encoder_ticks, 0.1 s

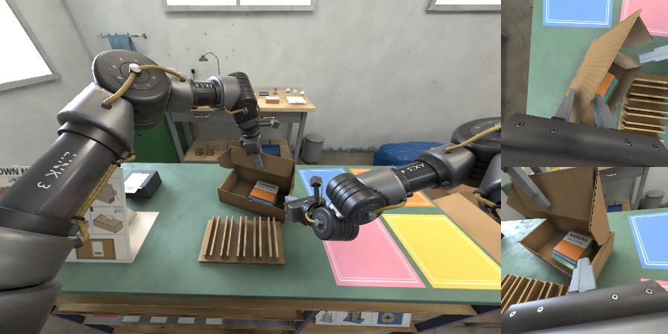R joints 102 23 -118 133 -49 -63 -19, 533 -83 117, 77 35 -53, 40 -92 -2, 0. L joints 115 1 -125 63 -50 40 -108, 657 26 183, 7 -28 -96, -100 2 -8, 34. Torso joints 712. Base. Head 6 38. Camera 136 9 561, 78 8 -62, 10 -99 0
3212,2312,711,3559,1491,1328,1837,0,3356,2058,628,2760,1481,2508,815,34,712,0,0,2048,2116,2481

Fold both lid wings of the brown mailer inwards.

3111,2433,798,3544,1672,1409,1470,0,3355,2055,627,2756,1480,2509,816,34,712,0,0,2048,2116,2481
